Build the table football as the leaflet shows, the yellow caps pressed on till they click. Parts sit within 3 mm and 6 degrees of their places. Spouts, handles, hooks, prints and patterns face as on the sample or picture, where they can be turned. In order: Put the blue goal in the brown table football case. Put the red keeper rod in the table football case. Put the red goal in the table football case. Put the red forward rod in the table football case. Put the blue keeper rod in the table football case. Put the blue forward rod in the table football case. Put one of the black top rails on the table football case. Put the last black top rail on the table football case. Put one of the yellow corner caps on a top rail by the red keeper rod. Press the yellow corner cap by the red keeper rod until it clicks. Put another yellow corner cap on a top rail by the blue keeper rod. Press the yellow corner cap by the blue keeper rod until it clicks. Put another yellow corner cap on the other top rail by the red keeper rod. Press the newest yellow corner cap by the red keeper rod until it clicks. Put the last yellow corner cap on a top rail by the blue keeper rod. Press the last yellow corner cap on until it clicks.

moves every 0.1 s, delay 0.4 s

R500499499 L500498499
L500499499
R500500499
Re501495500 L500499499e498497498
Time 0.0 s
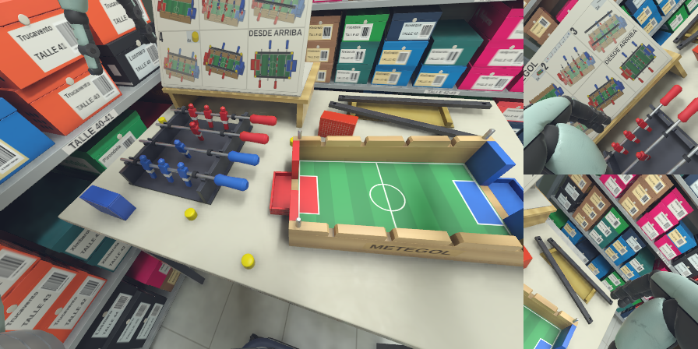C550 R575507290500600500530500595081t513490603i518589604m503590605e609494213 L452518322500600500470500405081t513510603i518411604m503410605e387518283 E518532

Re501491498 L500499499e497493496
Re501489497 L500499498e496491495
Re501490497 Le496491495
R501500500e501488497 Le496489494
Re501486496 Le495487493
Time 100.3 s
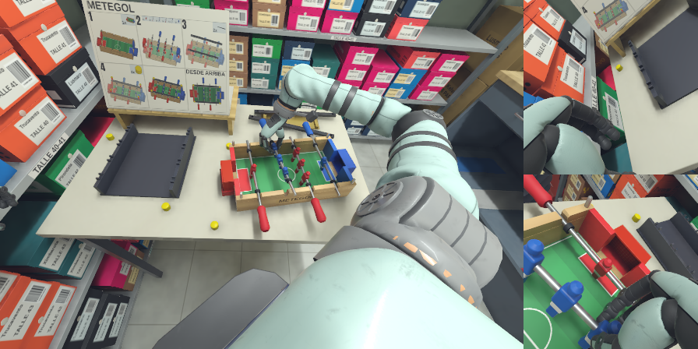C554 R517613359526597498408524468008t511528604i517548605m500548604e586565329 L383594290500600500533500406036t513485604i518436606m503436606e379572198 E460549

R500508498501503499500
R500509498
R500508499i499477487m501487493
R500506499
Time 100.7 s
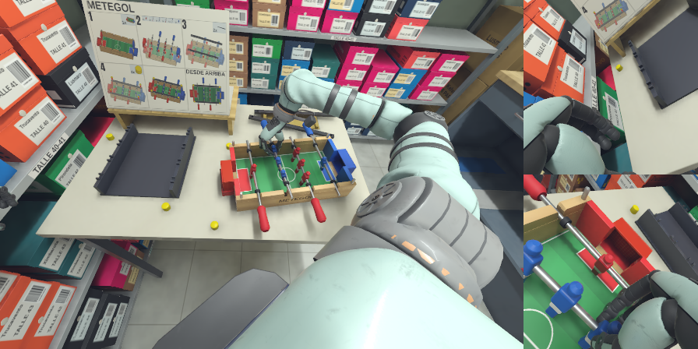C554 R517616358527596499407526476008t511528604i517548605m501548604e587566328 L383594290500600500533500406036t513485604i518436606m503436606e379572198 E460549

R500503499
Rt502535481m504486492
hold
hold
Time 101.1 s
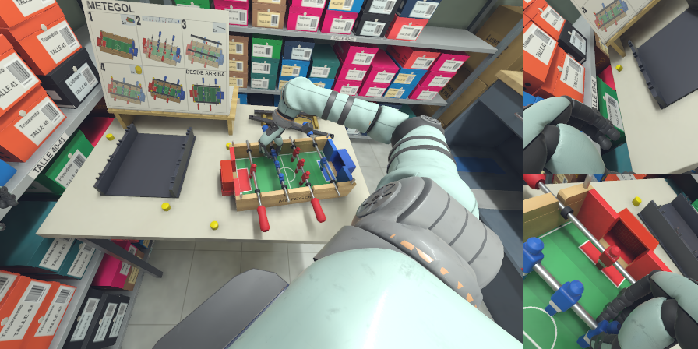C554 R517620358528596499406527477008t511528604i517548605m501548604e587568328 L383594290500600499533500406036t513485604i518436606m503436606e378572198 E460549

Rt501527488i500482491m503488494
Rt500510497i500494498m501496499
Rt500499500i501500500m499500500
Rt500499500i501501500m499501500
Rt500499500i500502500m499502500
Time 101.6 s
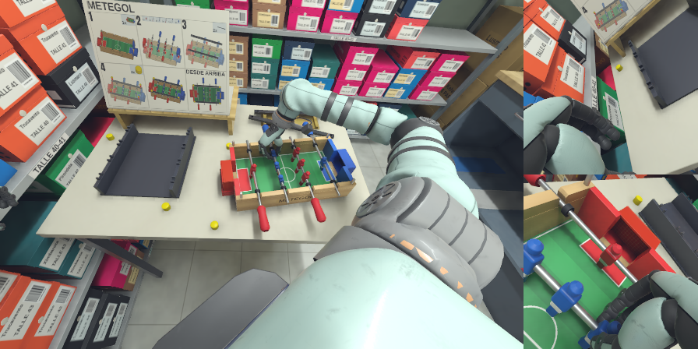C554 R517620358528596499406527477008t511528604i517548604m502547604e587568328 L383594291500600500533500406036t513485604i518436606m503436606e379572199 E460549

Rt500499500i500503500m499503500
Rt500499499i500503500m499503500
hold
Rt500497500i500502500m500503500
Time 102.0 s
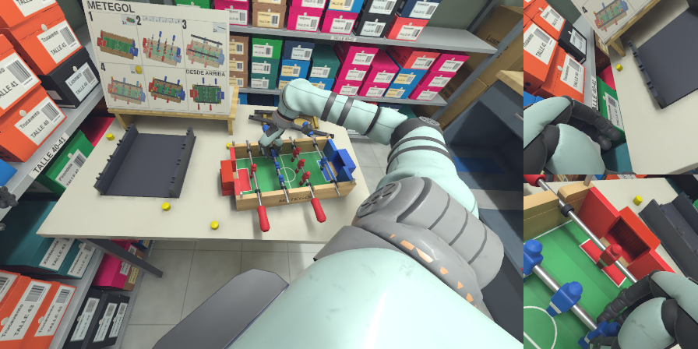C554 R517620358528596499406527477012t512525604i517549605m501548604e587568328 L383594291500600500533500406036t513485604i518436606m503436606e379572199 E460549

Rt500494500i500506500m501507500
R500496499t501495501i501506501m502507501
R500489499
R500481499t501499500i501503500m502502500
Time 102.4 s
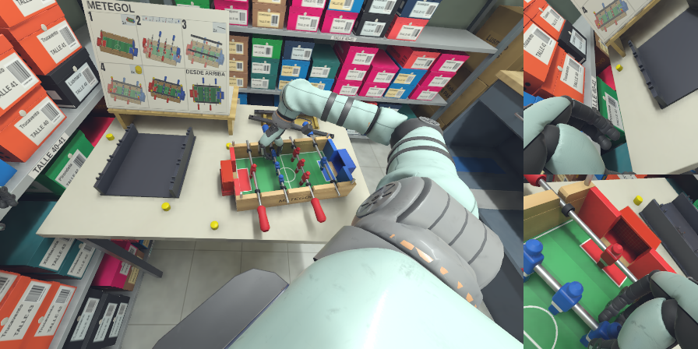C554 R517620358528596499406527477017t511523604i517553605m500552604e587568328 L383594290500600500533500406036t513485604i518436606m503436606e379572198 E460549

R501468500500501500500
R501458501500502500500t500499500i500502500m501502500
R503463505500507501500t500497500i500504500m501505500
R505474510500513502500i500504500e504487499
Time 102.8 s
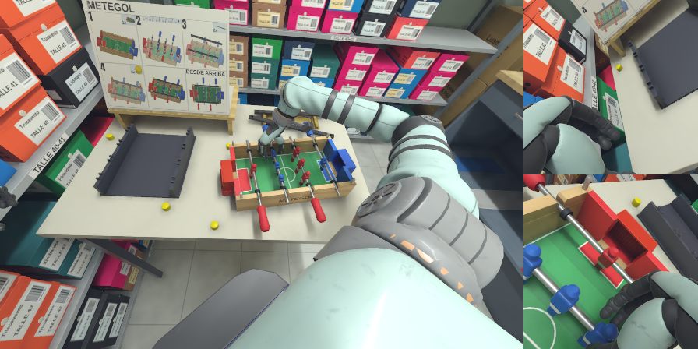C554 R517617358528596499406527477028t512518604i518558606m502559605e587567328 L383594290500600499533500406036t513485604i518436606m503436606e379572198 E460549

R507488513500516502500m500503500
R507498514501517502500
R507503515501518502500
R507504515501518503500
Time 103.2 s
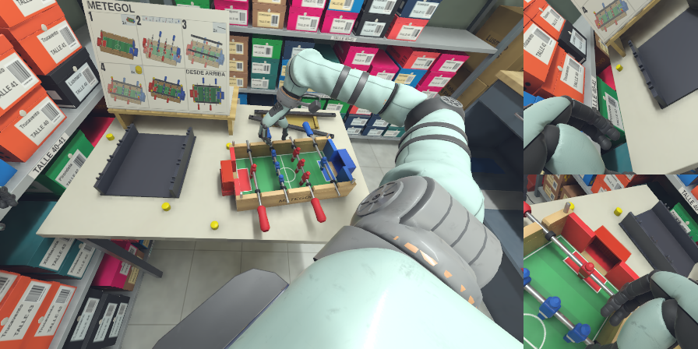C554 R517602361526596497405526485032t512517604i518562605m504562605e589557329 L383594290500600500533500406036t513485604i518436606m503436606e379572199 E460549

R507503514502518503500
R508503514502518502500
R507504514501518502500
R507504515502518502500
